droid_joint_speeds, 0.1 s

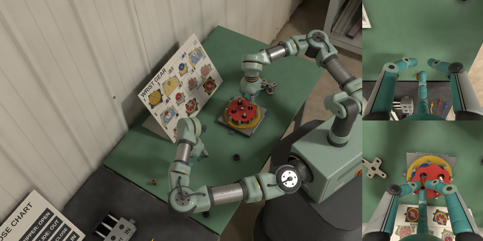R joints 101 12 -89 94 -116 113 138, 470 9 132, 0 0 -100, 6 100 0, 10, tips 0 -13 146, 12 7 146, -11 7 146. L joints 118 73 -107 120 -117 115 -121, 380 380 125, 0 0 -100, -62 -78 0, 26, tips 0 21 146, 18 -11 147, -18 -10 146. Torso joints 309. Base. Camera -390 770 1676, 51 -24 -82, -56 -82 -11

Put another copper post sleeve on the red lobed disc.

[-0.07, 0.00, -0.02, 0.03, -0.05, -0.05, 0.04, 1.00, 0.000, 0.000, 0.000, 0.000, 0.000, 0.000, 0.000, 0.000, 0.000, 0.00, 0.00, 0.00, 0.00, 0.00, 0.00, 0.00, 0.82, 0.000, 0.000, 0.000, 0.000, 0.000, 0.000, 0.000, 0.000, 0.000, 0.000, 0.000, 0.000, 0.00]
